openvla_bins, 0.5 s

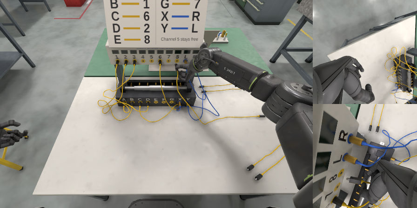R 96 -163 722, -83 -16 53, 37 55 75, 0, tips 13 29 91, 16 43 92, 5 38 52, -9 36 47, -18 35 42. L -439 80 488, 92 -19 35, 17 -59 -79, 23, tips 14 -15 91, 14 -64 92, 6 -37 62, -8 -34 55, -18 -33 50. Base. Head 0 53. Camera 675, 0 -60 -80

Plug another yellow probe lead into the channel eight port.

130 126 129 128 128 128 2 128 128 128 128 128 128 128 128 128 128 128 128 128 128 128 128 128 128 128 128 128 75 128 128 128 128 128 128 128 128 128 128 128 128 128 128 128 128 128 128 128 128
